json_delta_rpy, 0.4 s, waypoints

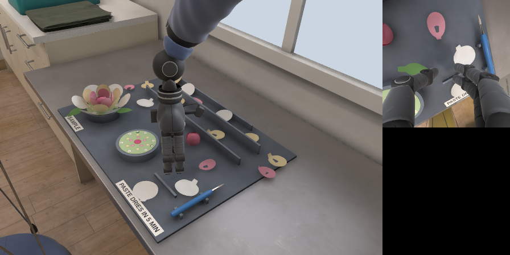R 380 -540 53, -15 -13 -98, -76 -62 20, 32, tips 0 -28 176, 15 26 178, -15 26 178. Base. Camera -132 -900 634, 69 41 -60, 53 -85 3

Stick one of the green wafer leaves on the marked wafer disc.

{"arm": {"position": {"x": 37.8, "y": 39.7, "z": 8.4}, "rotation": {"roll": 5.2, "pitch": -6.4, "yaw": -2.6}, "grip": 0.32, "thumb": {"thumb_x": 0.0, "thumb_y": -7.5, "thumb_z": 0.0}, "index": {"index_x": 0.0, "index_y": 8.6, "index_z": 0.0}, "middle": {"middle_x": 0.0, "middle_y": 9.5, "middle_z": 0.0}}, "base": {"forward": 0.0, "left": -0.1, "turn_left": 0.0}}
